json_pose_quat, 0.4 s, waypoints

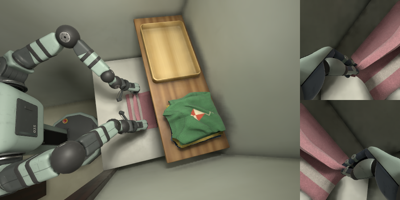R 606 -85 84, 6 0 -100, 100 1 6, 0, tips 14 32 105, 20 44 106, 3 43 105, -11 38 102. L 605 129 81, 5 1 -100, -100 2 -5, 0, tips 13 -32 106, 18 -45 106, 3 -43 106, -11 -38 102. Base. Camera 539 -209 965, 16 29 -94, 97 -22 10
{"right": {"position": [0.606, -0.085, 0.084], "rotation": [0.020, 0.704, 0.709, 0.022], "gripper": 0.000, "thumb": [0.014, 0.032, 0.105], "index": [0.020, 0.044, 0.106], "middle": [0.003, 0.043, 0.105], "ring": [-0.011, 0.038, 0.102]}, "left": {"position": [0.605, 0.129, 0.081], "rotation": [0.021, -0.701, 0.713, -0.017], "gripper": 0.000, "thumb": [0.013, -0.032, 0.106], "index": [0.018, -0.045, 0.106], "middle": [0.003, -0.043, 0.106], "ring": [-0.011, -0.038, 0.102]}, "base": [0.000, 0.000, 0.000]}

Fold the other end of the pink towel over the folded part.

{"right": {"position": [0.638, -0.085, 0.051], "rotation": [0.021, 0.704, 0.710, 0.023], "thumb": [0.015, 0.053, 0.096], "index": [0.017, 0.032, 0.101], "middle": [0.003, 0.039, 0.103]}, "left": {"position": [0.637, 0.129, 0.047], "rotation": [0.022, -0.701, 0.713, -0.018], "thumb": [0.015, -0.059, 0.096], "index": [0.016, -0.030, 0.100], "middle": [0.004, -0.036, 0.103]}}
